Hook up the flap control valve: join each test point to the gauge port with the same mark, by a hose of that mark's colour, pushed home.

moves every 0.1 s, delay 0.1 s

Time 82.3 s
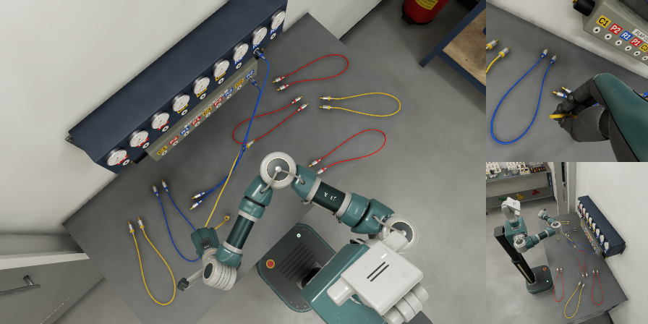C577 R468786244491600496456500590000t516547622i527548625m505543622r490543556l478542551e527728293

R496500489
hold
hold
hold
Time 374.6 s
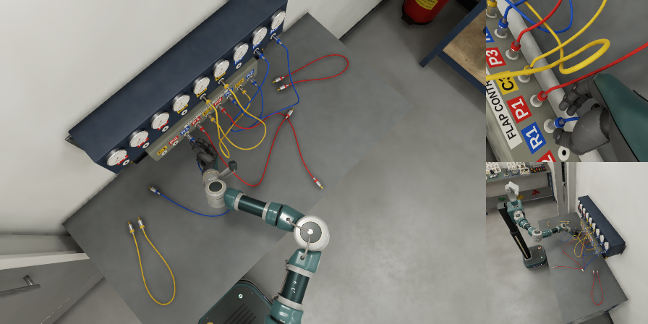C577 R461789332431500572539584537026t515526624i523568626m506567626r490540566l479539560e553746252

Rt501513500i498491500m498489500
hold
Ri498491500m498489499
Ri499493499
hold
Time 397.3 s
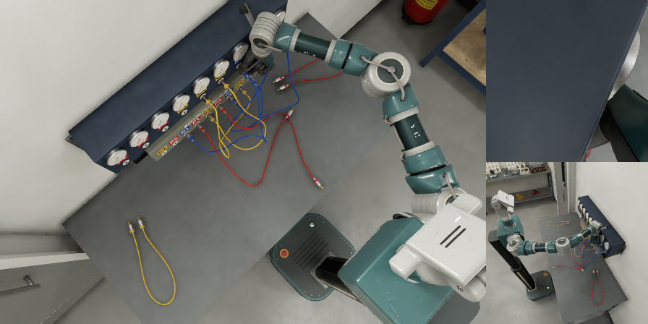C577 R505749382443578473564562545010t513532624i523556626m505557625r490543556l478541551e591690345

hold
hold
hold
R499497499t505537483i496480491m500482490
R497496500t506539481i496479490
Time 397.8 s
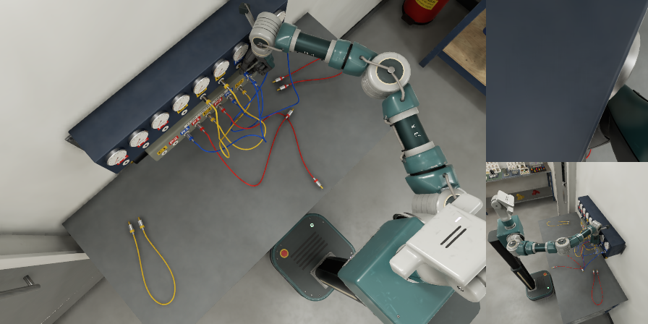C577 R505749382443578473564562545010t513532624i523556626m505558625r490543556l478541551e591690345

R496496501t506539480m501481489
R495498500500500501500t508540480
R495499500
R494498500
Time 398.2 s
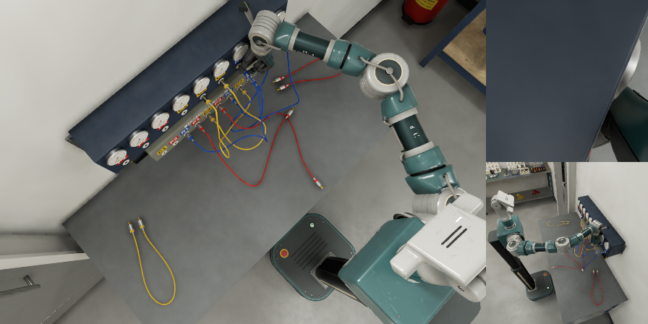C577 R504748383443578473564562545009t511533623i524556626m504558625r490543556l478541551e589690345

R494498500
R494498500t510538481i495478489
hold
hold
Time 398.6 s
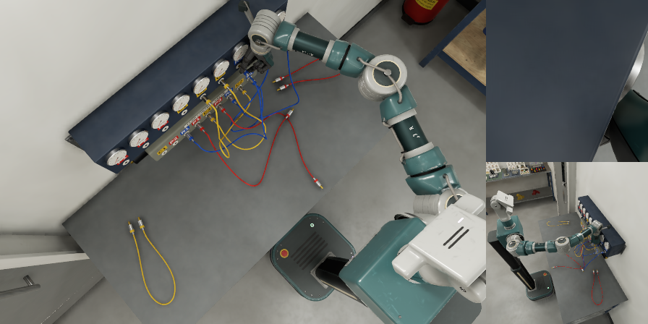C577 R504748383443578473564563545008t509534623i524556626m505559625r490543556l478541551e588691344

Rt512537481m500479488
hold
hold
hold
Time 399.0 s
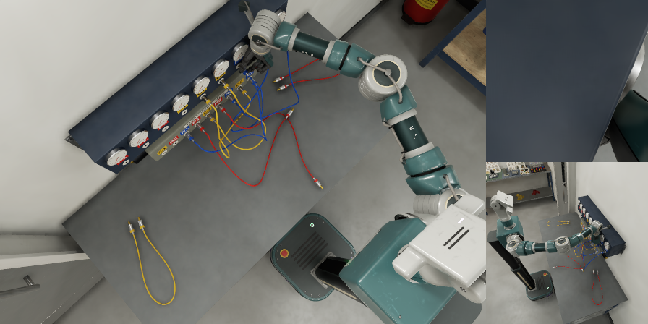C577 R504748384442577473564563545008t510534623i524556626m505558625r490543556l478541551e588691344

hold
hold
R494497498t512539480i495476488
R493498497t513539479m499478487
Rt513540479
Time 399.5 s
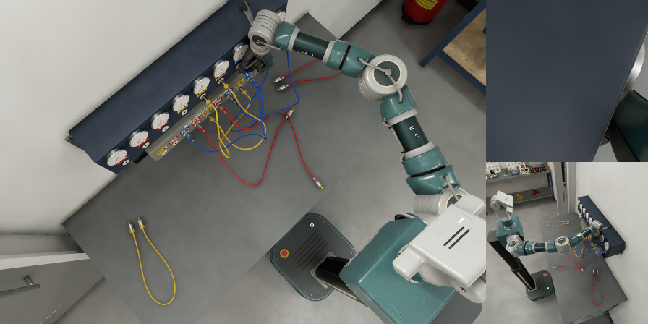C577 R504748384442577473564563545008t510534623i523556626m505558625r490543556l478541551e588691344

R493498498i495475487
hold
Rt510541478i495477489m498480489
hold
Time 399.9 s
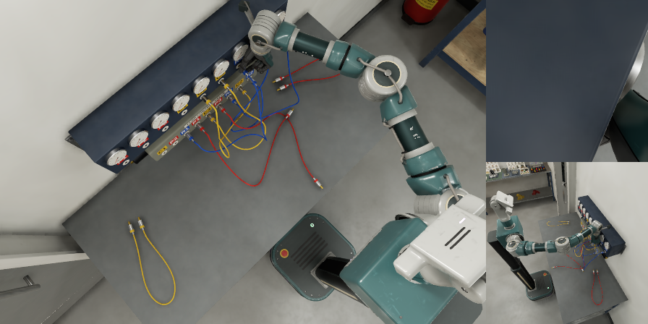C577 R504748384442577473564563545008t511534623i525556626m507558625r490543556l478541551e588691344

hold
hold
R497499498t505522492i496488496m501489495
R500500499t501500500i499500500m501500500
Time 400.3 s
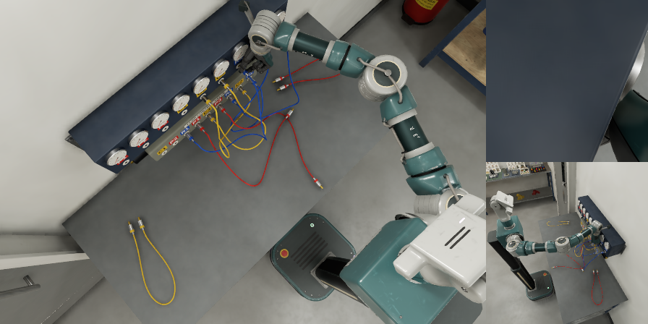C577 R504748384442577474564563545008t510534623i526556626m505559625r490543556l478541551e588691344

Rt500499500i500501500m500501500
R500499498t501499500i500501500m499501500
Rt501499500i500502500m499502500
R500499496500500499500t501498500i500502500m500502500
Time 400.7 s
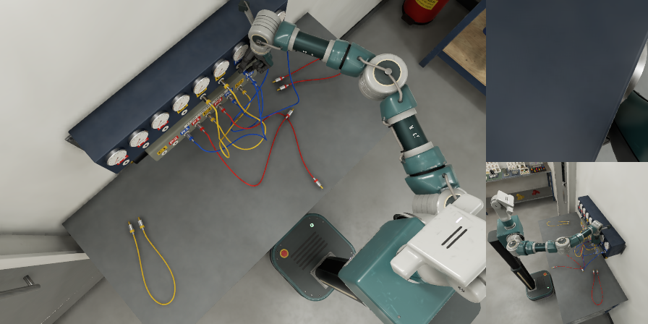C577 R504748384442577473563563545013t509531624i526558626m505561626r490543556l478541551e589691345

R503499493504504502500t503492500i501511499m500508499r500498503l500500502e513493504
R507499489509508505500t505492500i499509499m501506499r500497504l500499503
R513499484515514509500t505494500r500498506l501498506
R515500482519518513500t503500501
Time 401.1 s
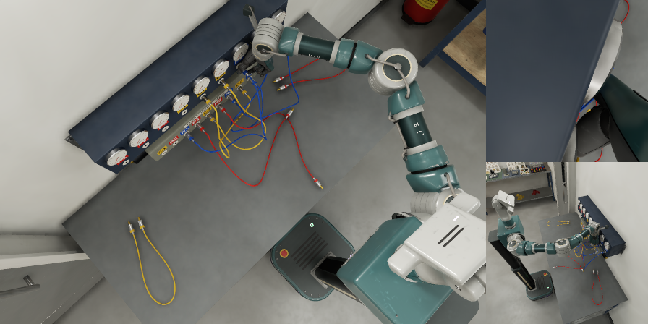C577 R505749382437576484563563545028t513524624i525567625m505567625r490541559l478541553e595688347

R512501482520519515500t501502501i499500500l500500503
R508502485520519516500r500500502l500500502
R504502487520519516500r500500502l500500502
R502503490520519516500t500501500r500500502l501499502
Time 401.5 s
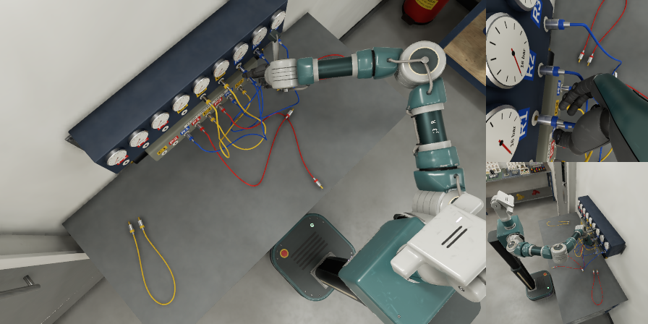C577 R509748378423560521562563546027t515525625i524568625m506568625r490540563l478540558e608684349

R501503491521519517500r500500502
R501503493521519518500r500500502
R499502494521519518500
R498503495520518518500
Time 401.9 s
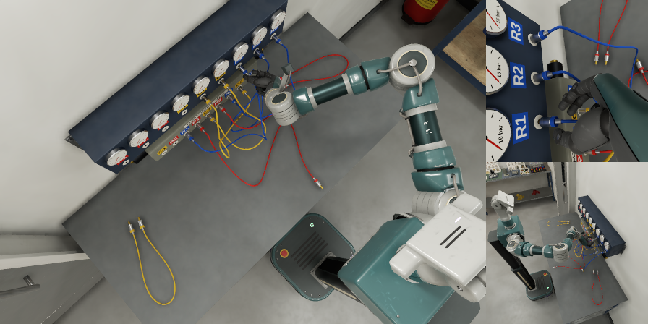C577 R509749376422531554559564549027t515526625i524568625m506568625r490540566l479539559e605686349

R498503495518515516500
R499502496515511513500
R500500497509507508500
hold
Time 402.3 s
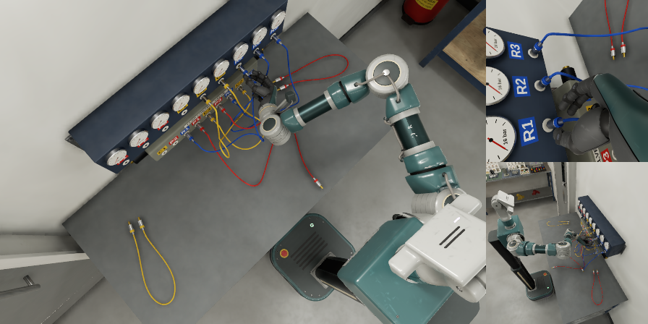C577 R509749376430502572556564553027t515526625i524568625m506568625r490540566l479539559e594695347

hold
hold
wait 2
Rt500503500i498498500m499498500
Rt501513500i498491500m498490501
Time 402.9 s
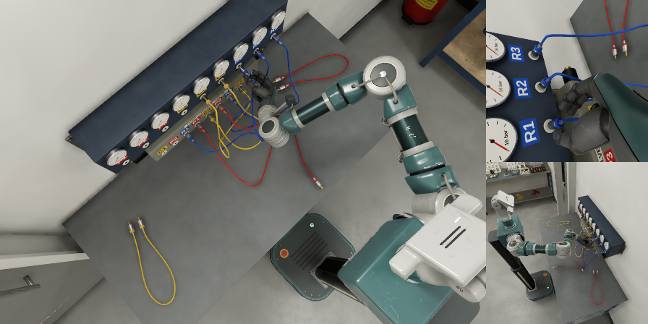C577 R509749376431500573556564552026t515526625i524568625m506568625r490540566l479539559e593696347

Ri498491500m498490501
Ri499491500m499489500
Ri499493500
hold
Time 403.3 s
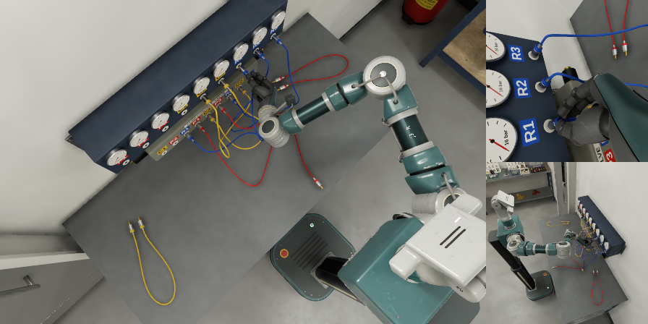C577 R509749376431500573556564552004t516538625i521558626m504556626r490540566l479539559e593696347

hold
hold
hold
R498499500
R496499503
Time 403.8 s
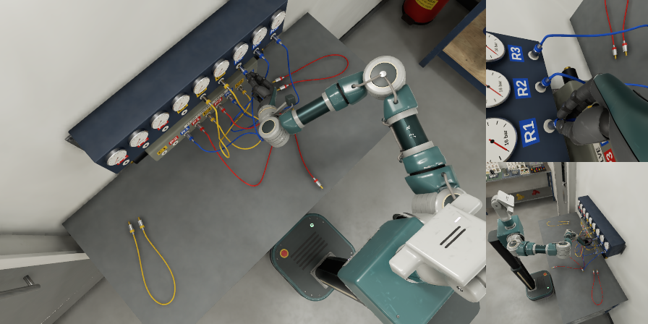C577 R509749376431500573556564552001t516539625i521554626m504555626r490540566l479539559e593696347

R495498504500499499500
R495498504m501499499
R495497505500500500500
R493497506t499502499
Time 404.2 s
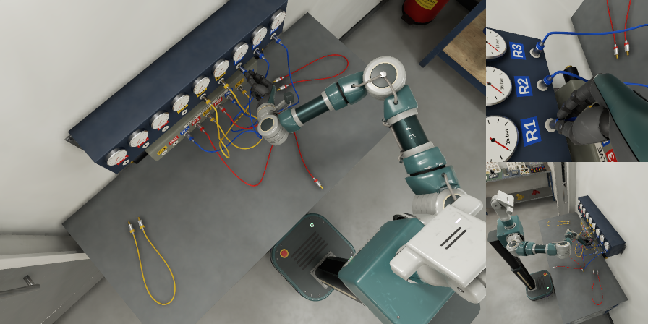C577 R508749377431501572556564553000t516538625i521554626m504553624r490540566l479539559e593696347

R492498507t498503499m500502502
R491498508t498505498m500504504
R490497511t498507498i500501500m499504505
R488497513
